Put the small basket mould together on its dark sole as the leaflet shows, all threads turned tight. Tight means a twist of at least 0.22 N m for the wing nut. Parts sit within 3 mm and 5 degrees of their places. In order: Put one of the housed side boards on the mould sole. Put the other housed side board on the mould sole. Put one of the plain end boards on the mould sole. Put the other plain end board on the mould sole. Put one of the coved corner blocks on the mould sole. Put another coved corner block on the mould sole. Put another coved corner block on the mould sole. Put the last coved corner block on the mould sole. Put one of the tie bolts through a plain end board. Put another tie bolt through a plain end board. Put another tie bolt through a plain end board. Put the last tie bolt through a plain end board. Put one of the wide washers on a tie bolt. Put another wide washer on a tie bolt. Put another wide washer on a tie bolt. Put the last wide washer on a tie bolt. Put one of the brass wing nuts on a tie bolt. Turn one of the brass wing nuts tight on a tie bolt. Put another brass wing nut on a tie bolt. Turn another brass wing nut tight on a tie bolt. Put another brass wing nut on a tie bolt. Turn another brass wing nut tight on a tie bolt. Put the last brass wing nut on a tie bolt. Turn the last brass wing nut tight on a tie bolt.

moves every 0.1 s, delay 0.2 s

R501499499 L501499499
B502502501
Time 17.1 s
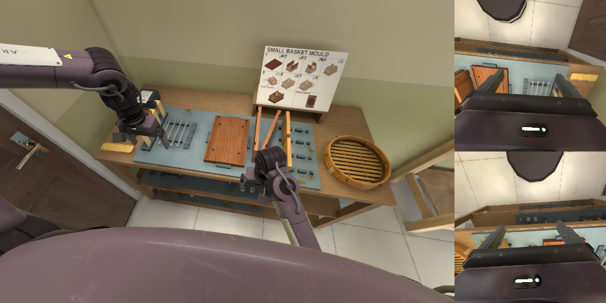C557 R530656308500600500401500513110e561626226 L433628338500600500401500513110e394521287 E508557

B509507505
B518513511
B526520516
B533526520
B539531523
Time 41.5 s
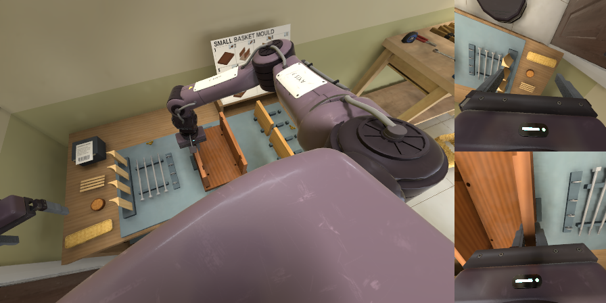C562 R466672344500600500407500463018e531567342 L379627260500600500420500440110e387520194 E464561

hold
hold
hold
R503498500
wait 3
R501501500499499500500
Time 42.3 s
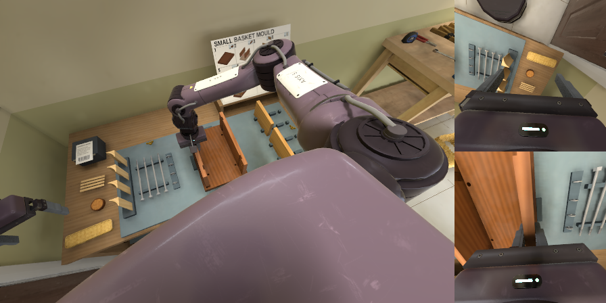C562 R466672344500600500407500463018e531567342 L379627260500600500420500440110e387520194 E464561

R502505500
R502507500
R502508500
R502508500
R502507499
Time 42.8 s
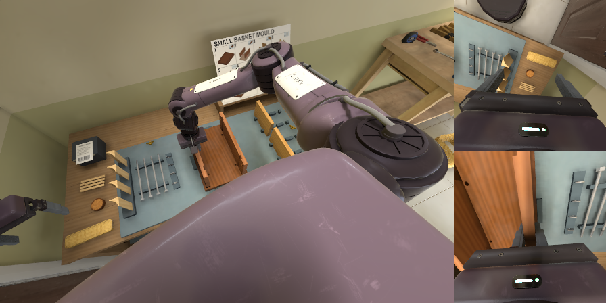C562 R466676344500600499407500462018e530568341 L379627260500600500420500440110e387520194 E464561

R501504499
R501502499
hold
hold
R502499499499500500500
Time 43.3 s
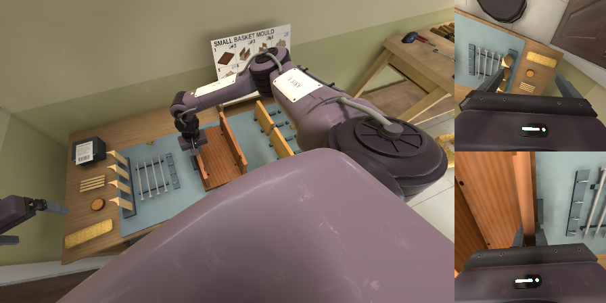C562 R466679344500600500407500462018e530570341 L379627260500600500420500440110e387520195 E464561

hold
hold
R501500499499500500522
hold
hold
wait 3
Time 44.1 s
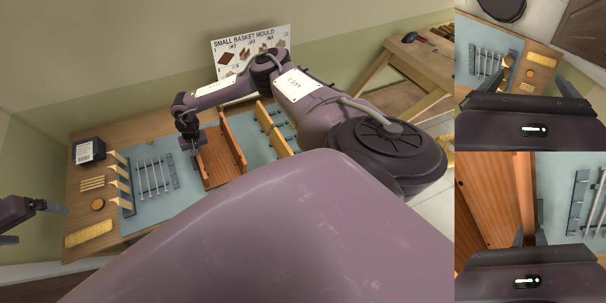C562 R466679344499600500407500463023e530570341 L379627260500600500420500440110e387520195 E464561

hold
hold
R502499500
hold
hold
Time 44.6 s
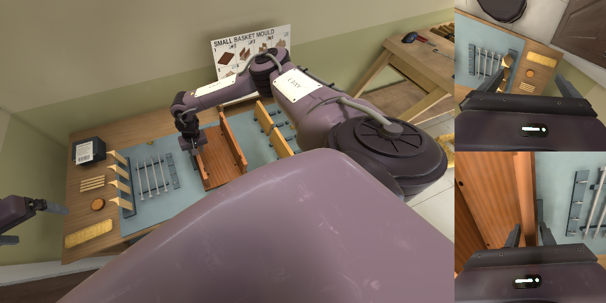C562 R466679344500600499407499463040e530570341 L379627260500600500420500440110e387520195 E464561

hold
R502494499
R502486499
R504469501
R509456504e512475508
R522460513
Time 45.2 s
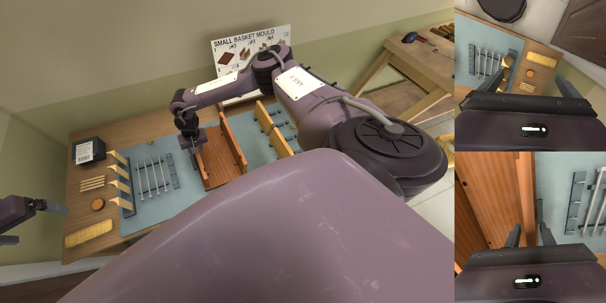C562 R467672344500600499407499462040e532567342 L379627260500600500420500440110e387520195 E464561

R537473522
R546487527
R549496529500500499503
R550500529
R549500529e532492496
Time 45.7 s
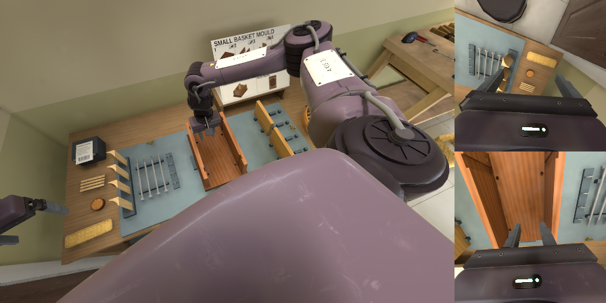C562 R485659356500600499407500463040e551558345 L379626260500600500420500440110e387520195 E464561

R549499529
R548499529
R549500529
R549500529501500500500
R549499529e518494493
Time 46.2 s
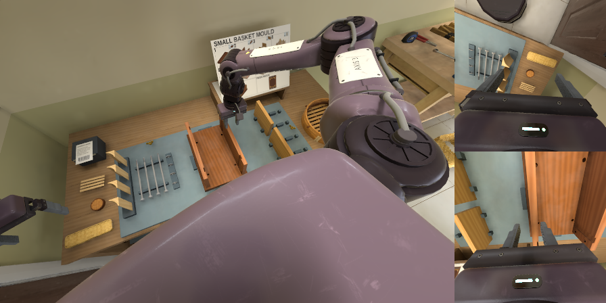C562 R511660373500600499407500463043e569555342 L378626260500600500420500440110e387520195 E464561

R549500528
R548502529
R547505527
R543507526
R539509523
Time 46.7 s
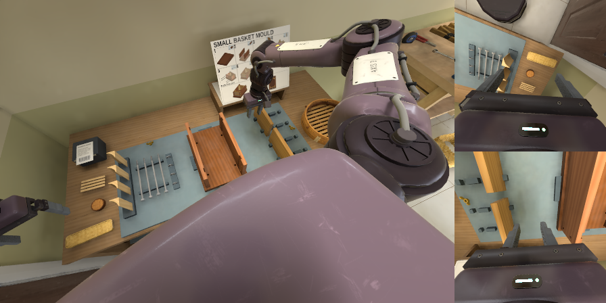C562 R538662390500600500407500462043e577555338 L378627260500600500420500440110e386520195 E464561

R529508516
R519505511
R510502505
R505500502
R503499500
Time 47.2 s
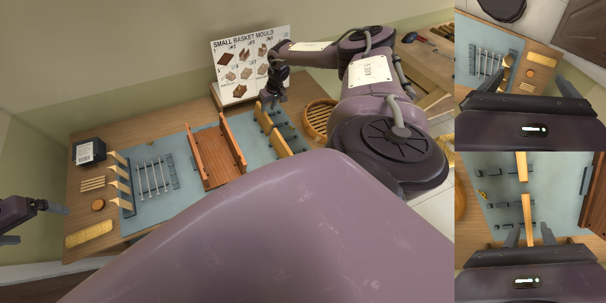C562 R552666399500600500407500462043e575558338 L378627260500600500420500440110e386520195 E464561

hold
hold
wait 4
R498499498
R498499497
hold
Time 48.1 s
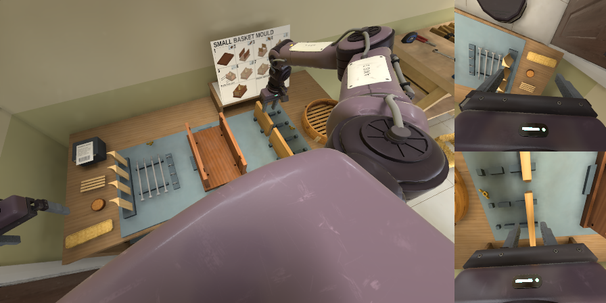C562 R552666399500600500407500463043e575558338 L378627260500600500420500440110e386520195 E464561

hold
hold
R497514508
R495530515500501501500
R494537511e461528508
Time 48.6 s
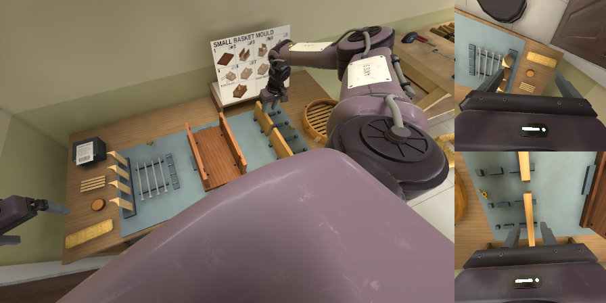C562 R551669401500600500407500463043e572560340 L378627260500600500420500440110e386520195 E464561

R497536505e467527503
R499528501
R501519498
R501513497
R500510497
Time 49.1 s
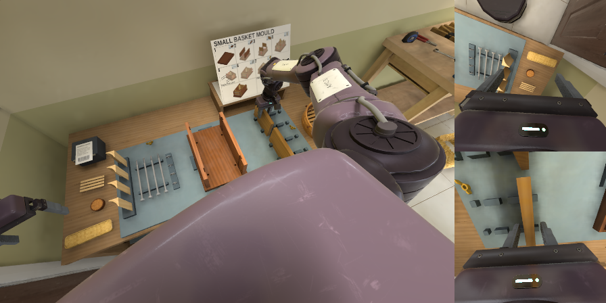C562 R550685404499600499407499463043e557572340 L379626260500600500420500440110e387520194 E464561

hold
R500501499
hold
R500499497500500500460
R501498497500500500460
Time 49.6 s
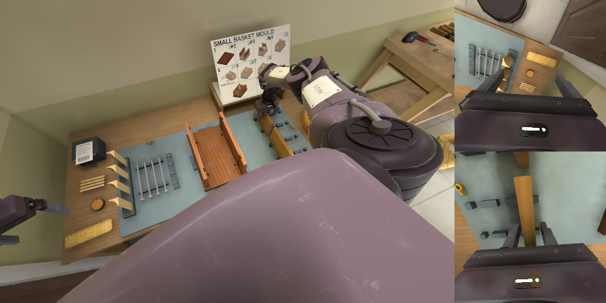C562 R550688404499600500407499463043e554576340 L378627260500600500420500440110e387520194 E464561

R501498497501500500460
hold
R500498498500500500468
hold
hold
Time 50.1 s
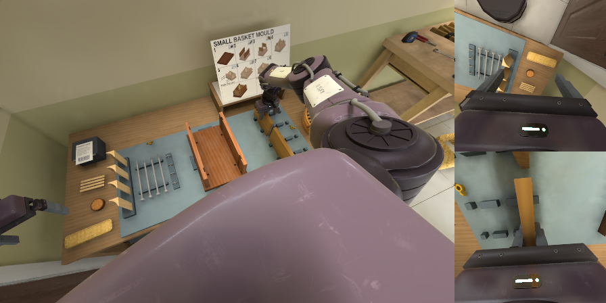C562 R550688404499600500407500463018e555575340 L378626260500600500420500440110e386520195 E464561

hold
hold
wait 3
R500494498
R500486498500499500500
R500469498500496500500
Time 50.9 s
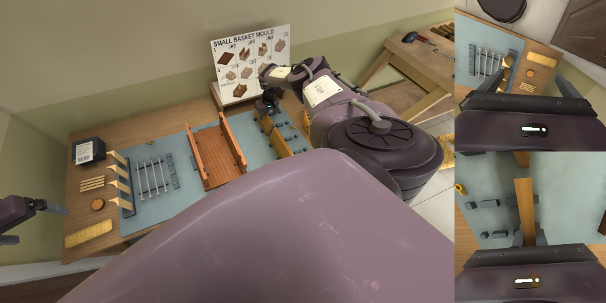C562 R550688404499600500407500463018e555575340 L378626260500600500420500440110e387520195 E464561

R500453497500491500500
R500442497500483500500
R498439496500477500500
R490441494500475500500e514465499
R479447491499474500500
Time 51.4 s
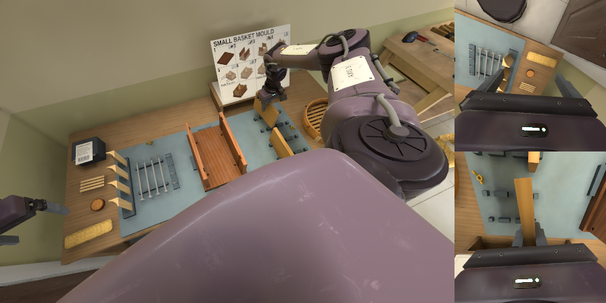C562 R550664404499600501418500442018e570557340 L378626260500600500420500440110e386520194 E464561

R464458487499474500500
R454471484500475499500
R447483481500475499500
R444492480500474500500e473494508
R444497480500474501500e470493509
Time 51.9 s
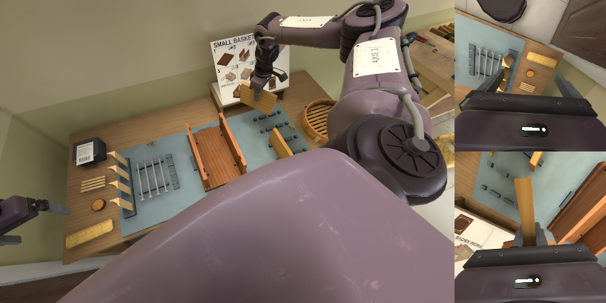C562 R530646397500600500455500411018e570547341 L378628260500600500420500440110e386520195 E464561

R444498479500475501500
R444499479500475500500
R445500480500475500500
R445503481500475500500
R447508481500475500500e454503502
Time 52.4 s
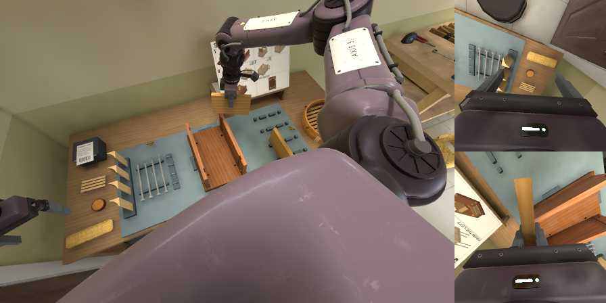C562 R499646386500600500503500400018e553545345 L378628260500600500420500440110e386520195 E464561

R453512483500478501500e456506499
R464512486500483501500e463507497
R479508491500490501500
R491503496
R499501498
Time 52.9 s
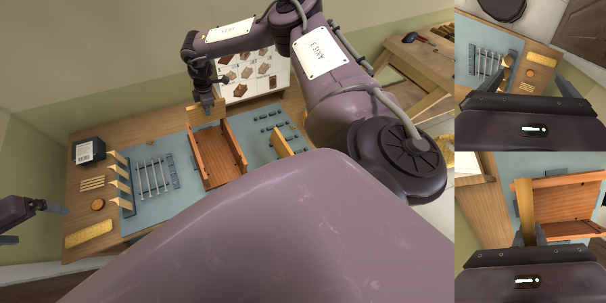C562 R477650379500600499537499407018e535546344 L379627260500600500420500440110e388520194 E464561

R501499499
hold
hold
hold
hold
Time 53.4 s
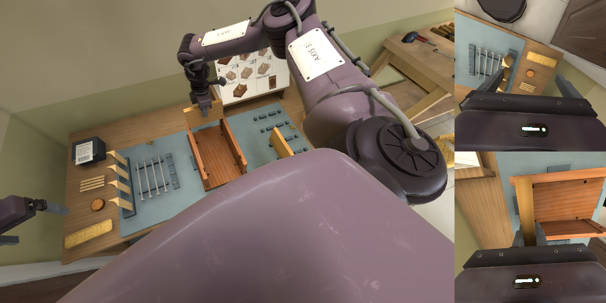C562 R476651378499600499538500407018e534546344 L379626260500600500420500440110e387520194 E464561

hold
R503499499
hold
hold
hold
R502503499501500499500
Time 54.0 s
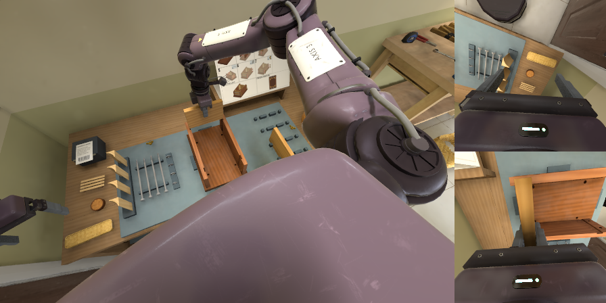C562 R476651378499600499538500407018e534546344 L379626260500600500420500440110e387520194 E464561

R502508500
R502510500
R501508499
R501505498
hold
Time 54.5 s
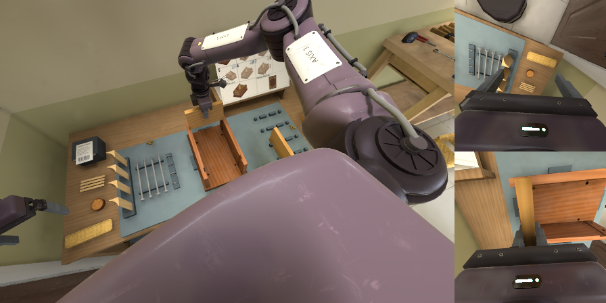C562 R476655379500600500537500407018e533549344 L379627260500600500420500440110e387520194 E464561

hold
R502498499
hold
hold
R501507499
R501517499
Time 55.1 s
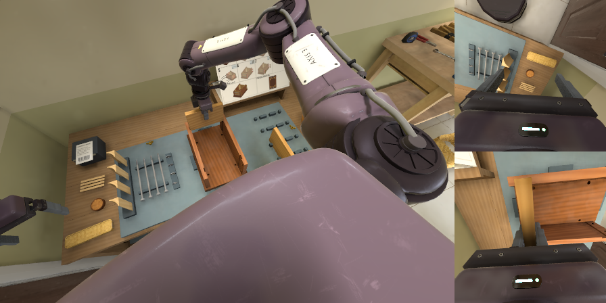C562 R476656379500600500538500407018e533549344 L379626260500600500420500440110e387520194 E464561

R502526499
R502530499
R502532499
R501531499
R501527499
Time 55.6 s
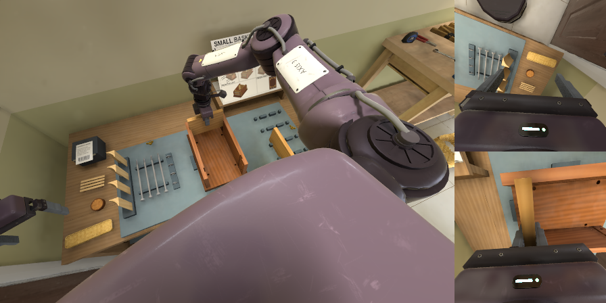C562 R476670379500600500537500407018e528559343 L379627260500600500420500440110e387520194 E464561

R502523499
R502515499
R502507499
R502502499
hold
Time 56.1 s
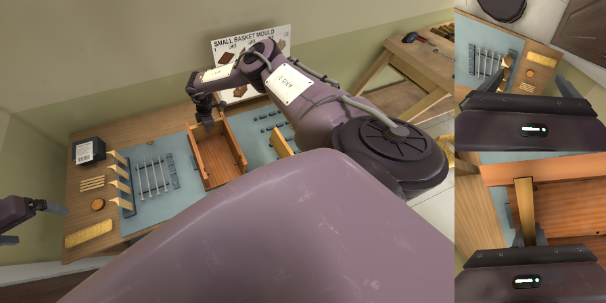C562 R476681379500600500538500407018e524567340 L379627260500600500420500440110e387520194 E464561

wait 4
R501499499500500500500
hold
hold
hold
R501498499
hold
hold
hold
R502499499500500500520
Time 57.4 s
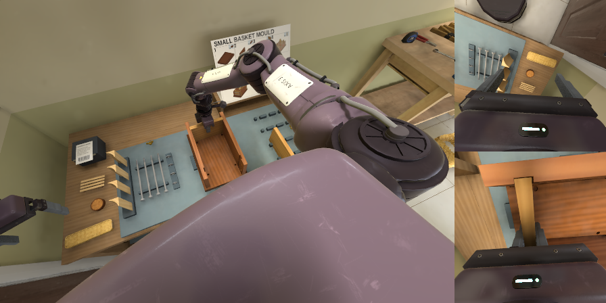C562 R476681379500600500537500407018e524567340 L379626260500600500420500440110e387520194 E464561

hold
hold
hold
hold
hold
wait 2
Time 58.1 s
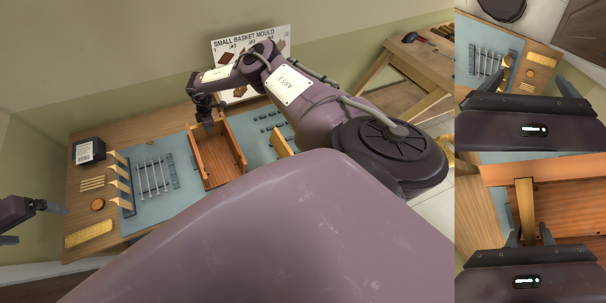C562 R476681379500600500537500407038e524567340 L379627260500600500420500440110e387520194 E464561

R501494499
R502485498
R504466498
R510452497500502500500
R526455493500510500500
R544469487500519499503
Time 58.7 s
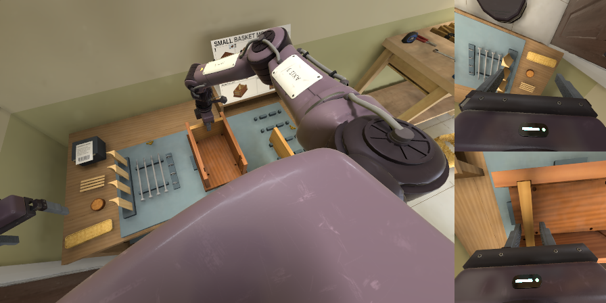C562 R478668378500600500536500407038e532558344 L379627260500600500420500440110e387520194 E464561

R556485484499525500500e555489502
R560495483499528500500e556493495
R560500483500528500500
R559500483500528500500
R559499482499529500500
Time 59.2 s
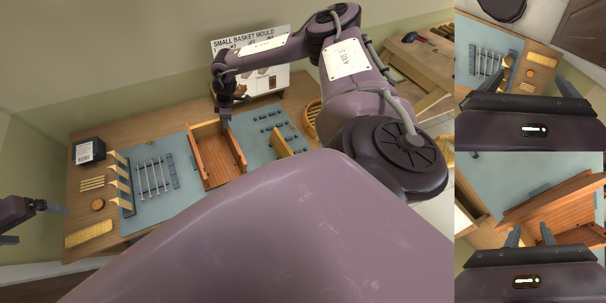C562 R506660371500600501492501400041e563551343 L378626260500600500420500440110e387520194 E464561

R560499482499529500503
R560500482500529500500
R559500482500528499500
R558501483500528499500
R558503483500528500500
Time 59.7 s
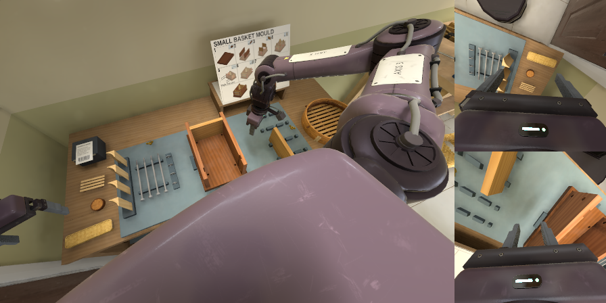C562 R538660362500600500441500420044e592552328 L378626260500600500420500440110e386520195 E464561

R556508483500527500500
R550511485500525500500
R538510488500519500500e513501479
R526507492500513500500e509501485
R514503496500508500500e504502493
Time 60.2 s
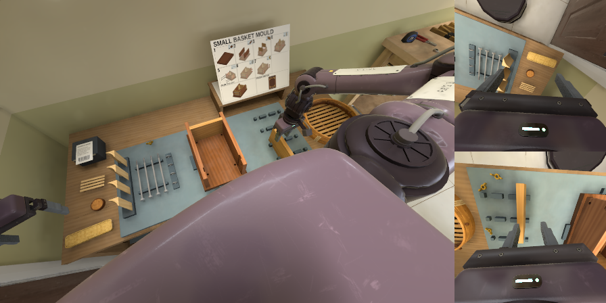C562 R566664355500600500410500456044e608552311 L378626260500600500420500440110e386520195 E464561

R507501497
R503500498500501500500
R501500498500501500500
hold
hold
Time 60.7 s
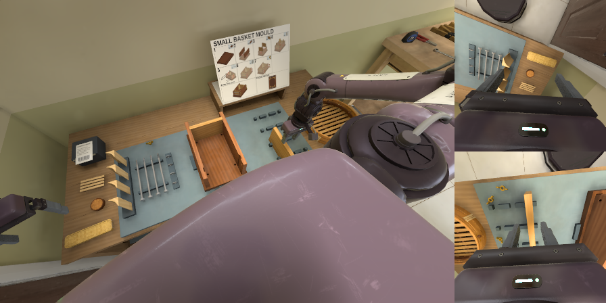C562 R570665354500600500407500463044e610552308 L378626260500600500420500440110e386520195 E464561

hold
hold
hold
R499499499
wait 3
R497514508
R494530516
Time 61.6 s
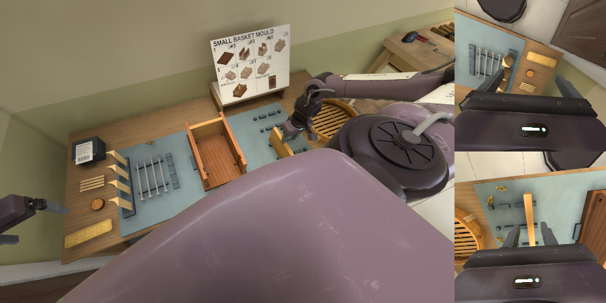C562 R570666354500600500407500463044e609552308 L378626260500600500420500440110e386520195 E464561

R495536513
R497535506
R500528500
R501519498
R500513497e492507506
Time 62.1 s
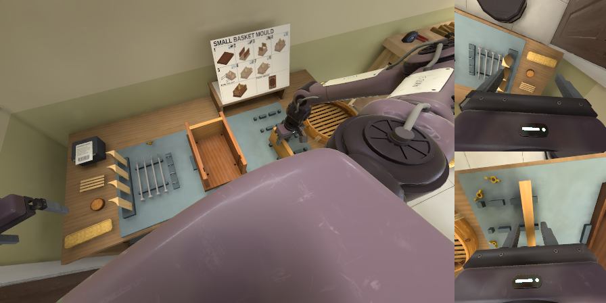C562 R568682359500600499407500463044e598555323 L378626260500600500420500440110e387520195 E464561

R500510498e495509503
Re497505502
R499501500
hold
R501499498500499500460
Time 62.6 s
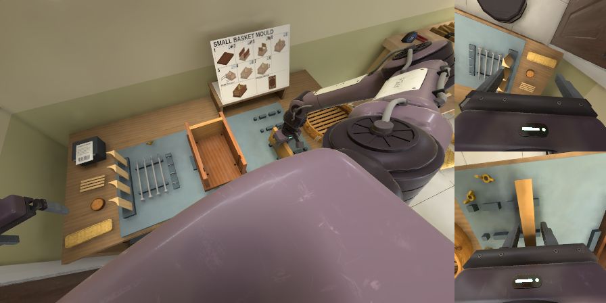C562 R568688359500600500407500463044e596558325 L378627260500600500420500440110e386520195 E464561

R501499498500499500460
R500499498500500500460
R500499499500501500460
hold
hold
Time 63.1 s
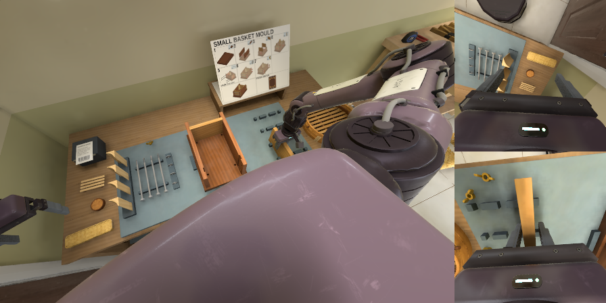C562 R568689359500600500407500463020e596558325 L378627260500600500420500440110e386520195 E464561

hold
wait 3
R500494499
R500487499500499500500
R500470499500495500500
R500453498500490500500
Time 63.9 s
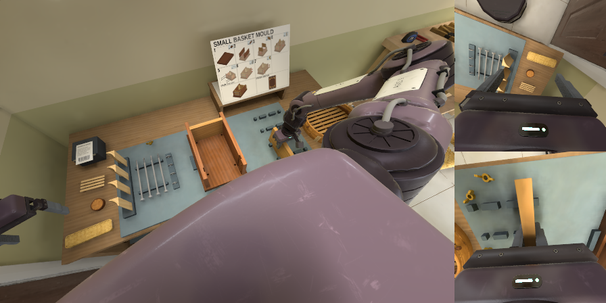C562 R568687359500600500407500463018e597557324 L378627260500600500420500440110e386520195 E464561

R499444498500484500500
R497441497500478500500
R489442494500475500500
R480447490500474500500e509498487
R467459484500474499500e501502499
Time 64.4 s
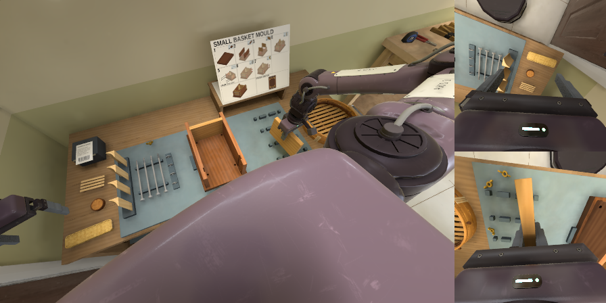C562 R567661359500600500421500438018e608549311 L378627260500600500420500440110e386520195 E464561

R455471479500474499500e493503511
R448484477500474500500e486504522
R446494475500474500500
R446498474500475500500
R446498474500475500500
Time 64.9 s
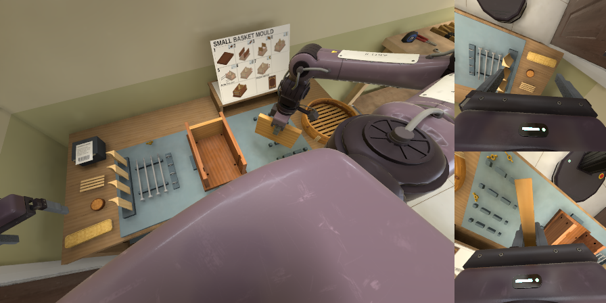C562 R545644349501600500460501408018e604551316 L378626260500600500420500440110e386520195 E464561

R447499474500475500500e462504538
R447500474499475501500
R447503475500474501500
R449509475500475500500
R456512479500479500500e447508524
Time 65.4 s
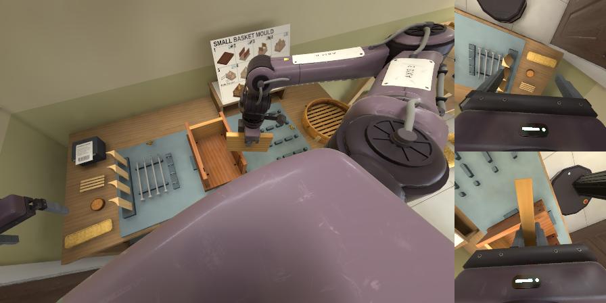C562 R516645335500600500507500400018e583554335 L378626260500600500420500440110e386520195 E464561

R465513483500483500500e453502517
R479508489500490501500e470499509
R492503494e486500503
R499500498
R501499499
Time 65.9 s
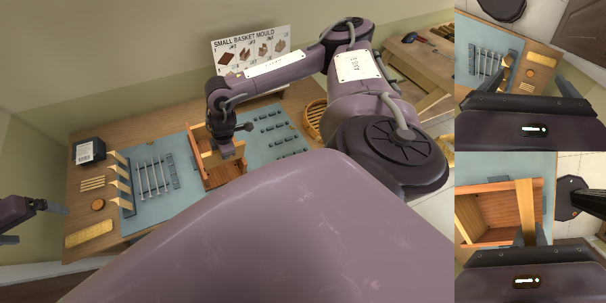C562 R498651326501600501538500407018e564556343 L379627260500600500420500440110e387520195 E464561

R501500499500500500500
hold
hold
hold
hold
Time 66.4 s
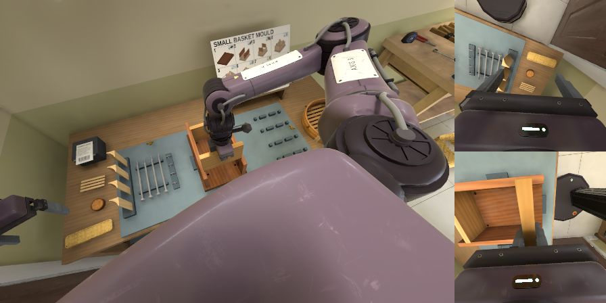C562 R497652326500600500537500407018e563556343 L378627260500600500420500440110e387520195 E464561

hold
hold
hold
R502499500
hold
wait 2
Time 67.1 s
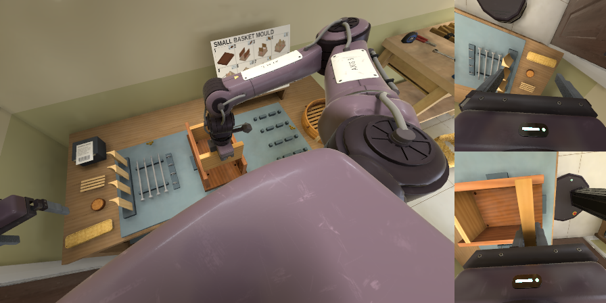C562 R497652326500600500537500407018e563556343 L378627260500600500420500440110e387520195 E464561

R502503500
R502507500
R501509500
R500508500
R501504500500500500500
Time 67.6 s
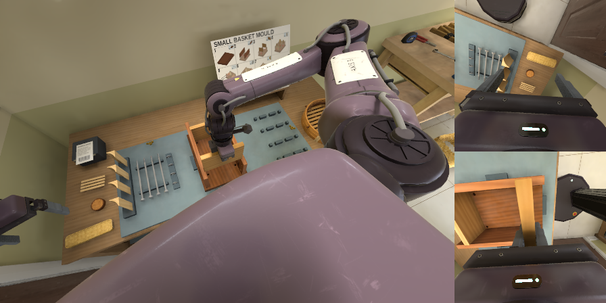C562 R497655326501600500537500407018e563558343 L378627260500600500420500440110e387520195 E464561

R501500499
hold
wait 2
R501508499
R501517499
R501525500
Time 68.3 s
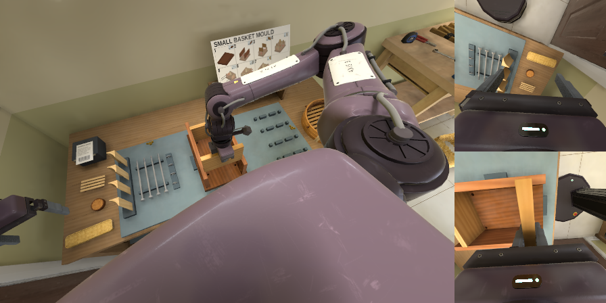C562 R497656326500600500537500407018e562559343 L378627260500600500420500440110e387520195 E464561

R501530500
R502532499e489513500
R502531499e488512500
R502528500
R501523499
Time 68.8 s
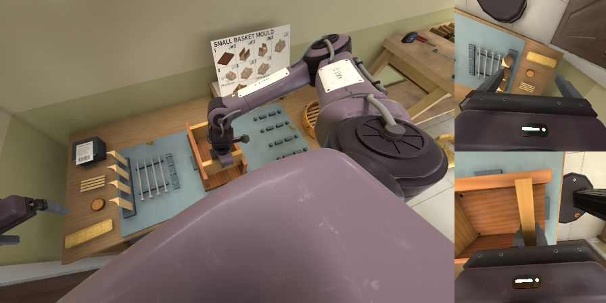C562 R497672326501600500537500407018e558565343 L378626260500600500420500440110e387520195 E464561

R501515499
R501507499
R501502500
hold
hold
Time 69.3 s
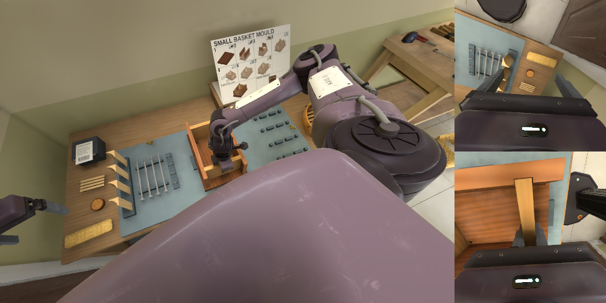C562 R497681326500600500537500407018e557569342 L378626260500600500420500440110e387520195 E464561

hold
hold
R501499500
hold
hold
R501499499
R501500499500500500520
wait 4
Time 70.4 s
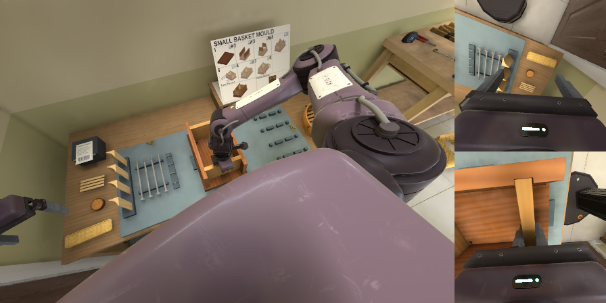C562 R497681326500600500537500407022e556569342 L378626260500600500420500440110e387520195 E464561

hold
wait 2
R501478499
R501456499
R501448500
R501452499
